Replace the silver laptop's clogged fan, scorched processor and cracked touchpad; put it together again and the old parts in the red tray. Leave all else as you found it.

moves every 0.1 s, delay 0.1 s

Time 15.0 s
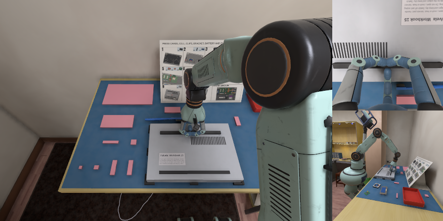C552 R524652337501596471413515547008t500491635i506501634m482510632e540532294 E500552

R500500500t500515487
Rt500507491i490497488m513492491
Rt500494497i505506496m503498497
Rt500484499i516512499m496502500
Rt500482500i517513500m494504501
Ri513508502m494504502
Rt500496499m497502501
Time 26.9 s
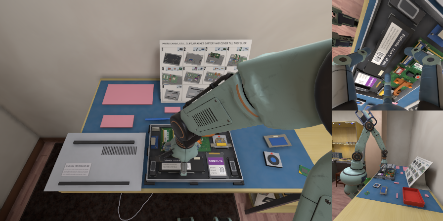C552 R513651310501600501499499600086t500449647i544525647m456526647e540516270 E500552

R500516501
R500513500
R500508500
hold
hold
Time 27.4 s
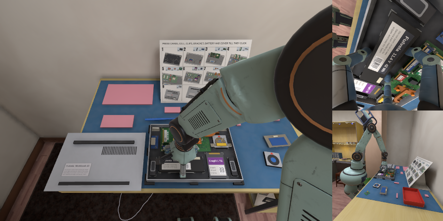C552 R513657310501600500499500600085t500449647i544525647m456526647e537518275 E500552

Rt500511500m508495500
Rt500523500i497498500m514492501
Rt500522500i485492501m514492501
Rt500523499m512491501
R500501502t500525497m513487499
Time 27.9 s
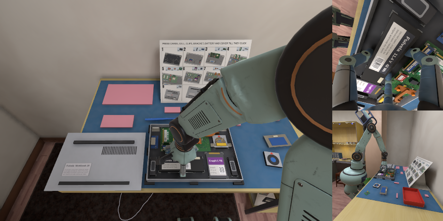C552 R514656310501600499499501600074t500456649i539525648m462525649e537518274 E500552

Rt500525496i492492500m511486499
R500502502500500500500i495492500
Rm510486498
Ri497492499m509486498
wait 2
R500502503496500500500
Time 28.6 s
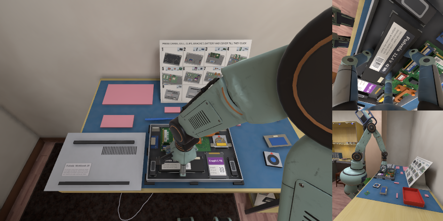C552 R514656309501600499499501600074t500457650i539525648m463525649e538518274 E500552

R500501504492500500500
R500501504490500501500
R500500504490500501500
R500500503493500500500
hold
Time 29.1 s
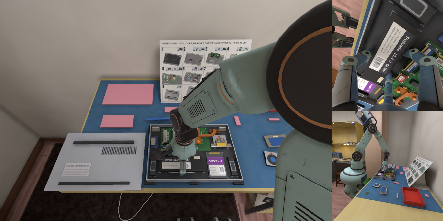C552 R514655310502599486499514599073t500456651i539525648m463525649e537520278 E500552

R500500501503500501500
R500499500507500501500i497493500
R500498500509500500500
R499498500509500500500
R499498501506499500500
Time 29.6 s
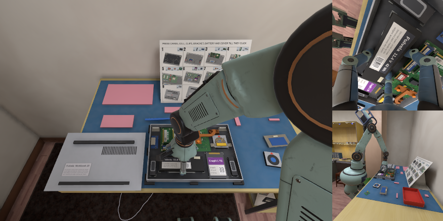C552 R514655310501600496499504600074t500457651i539526648m463525649e538518274 E500552

R500498501
hold
hold
R497487503
R491477507
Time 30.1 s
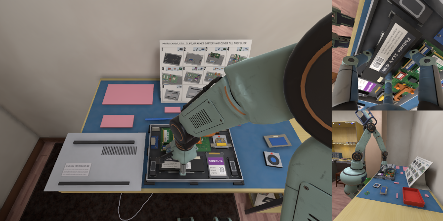C552 R514654310501600499499501600074t500458651i538527648m462525650e538517273 E500552

R476481516
R461490526501499500500
R452496532
R451498533502500500500
R452500533502500500500
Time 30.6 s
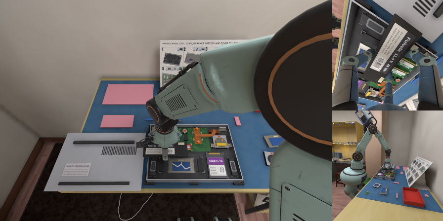C552 R495647322502600501498499600074t500459651i539527648m463527650e533519274 E500552

R452500532502499500500
R452500533
R452499533502499501500
R452500533
R453500532502500501500
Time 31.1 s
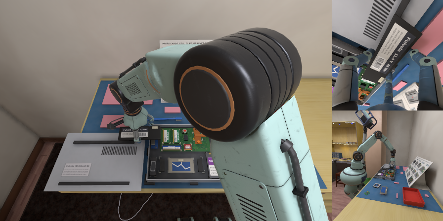C552 R469648339502600503497497600074t500459651i539527648m463527650e518532286 E500552

R452500532502499500500
R453500532502499500500
R456503530502500501500
R462508526502500501500
R478515515
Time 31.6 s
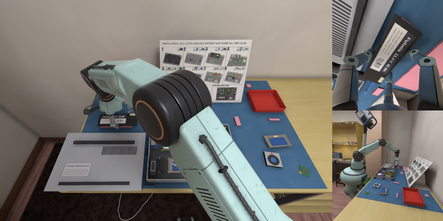C552 R442650357503600506496495600074t500459651i539527648m463527650e499559296 E500552

R493521506
R501517501
R501511500
R500504500
hold
